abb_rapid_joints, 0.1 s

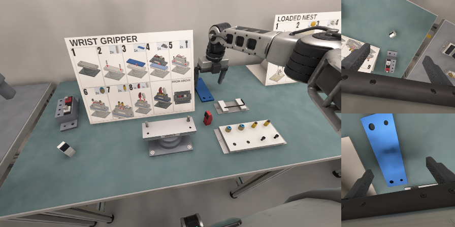R joints 84 33 -95 50 -89 81 -162, 587 -304 909, 0 0 -100, -2 -100 0, 110. L joints 133 64 -109 113 -65 101 54, 361 280 1147, 0 0 -100, -9 100 0, 110. Torso joints 440. Base. Head -13 50. Camera 115 -18 1309, 63 -15 -76, -23 -97 0
T_ROB_R: MoveAbsJ [83.9,32.8,-94.7,49.6,-88.7,80.7,-162.2], vmax, fine, tool0;
T_ROB_R: g_MoveTo 110.0;
T_ROB_L: MoveAbsJ [133.2,63.6,-109.0,113.3,-64.8,101.3,54.0], vmax, fine, tool0;
T_ROB_L: g_MoveTo 110.0;
Set_torso [440.1];
Set_base [0.0,0.0,0.0];
Set_head [-13.2,49.7];

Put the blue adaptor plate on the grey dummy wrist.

T_ROB_R: MoveAbsJ [82.6,31.9,-94.7,47.9,-88.9,79.5,-162.8], vmax, fine, tool0;
Set_base [-0.1,0.0,0.0];
